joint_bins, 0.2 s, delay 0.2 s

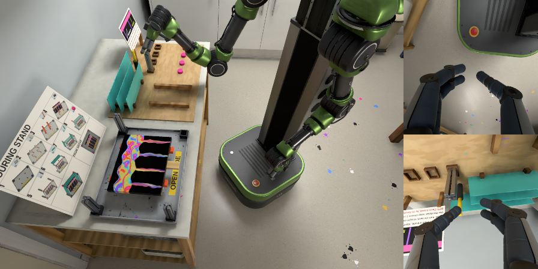R joints 28 15 127 -44 -111 -99, 468 -510 984, 44 -24 -86, 56 82 6, 34, tips 0 -26 145, 12 25 147, -12 25 146. L joints 1 -31 94 -1 -100 -1, 146 222 532, 5 0 -100, -100 0 -5, 20, tips 0 19 145, 12 -18 146, -12 -18 146. Torso joints 546. Base. Camera 760 547 1748, -28 -50 -82, -86 51 -2

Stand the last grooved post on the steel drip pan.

128 128 128 128 128 128 70 128 128 128 128 128 128 128 128 128 128 128 128 128 128 128 40 128 128 128 128 128 128 128 128 128 128 123 117 128
